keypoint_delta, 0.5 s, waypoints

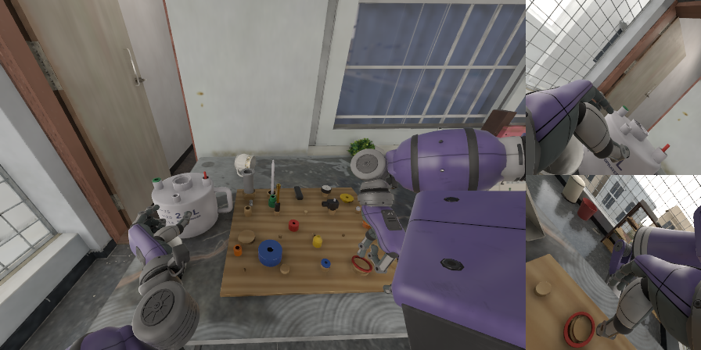R 246 373 232, -16 98 -11, 23 -7 -97, 68, tips 15 5 124, 24 88 126, 6 88 126, -10 40 66. L -219 294 321, 7 13 99, 98 19 -9, 41, tips 15 -8 125, 15 -86 126, 6 -44 75, -10 -40 66. Base. Head -48 31. Camera 443, 0 51 86, 100 0 0

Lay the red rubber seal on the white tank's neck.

R512515553479498483509498493t500500500i500500500m500500500r500500500 L500500500496500501505501500t500500500i500501500m500500500r500500500 B500500500 E500500
